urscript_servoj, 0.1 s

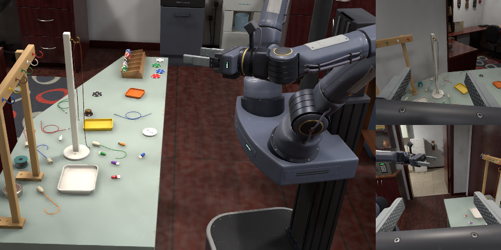R joints -31 -20 -50 100 51 91 85, 319 -250 451, 28 96 -7, 96 -28 3, 110. L joints -13 -21 -26 114 60 47 76, 419 237 422, 77 -63 -12, -64 -75 -15, 85. Torso joints 457. Camera 713 1367 924, -21 -83 -52, -98 21 5
servoj([-0.5424, -0.3547, -0.8748, 1.7488, 0.8965, 1.5951, 1.4870]) # right
rq_move(0) # right
servoj([-0.2300, -0.3647, -0.4521, 1.9963, 1.0444, 0.8205, 1.3226]) # left
rq_move(58) # left
set_torso([0.457])

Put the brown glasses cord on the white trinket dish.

servoj([-0.5431, -0.3540, -0.8760, 1.7484, 0.8970, 1.5960, 1.4865]) # right
servoj([-0.2810, -0.2796, -0.3510, 2.0271, 1.1781, 0.5706, 1.2872]) # left
rq_move(69) # left
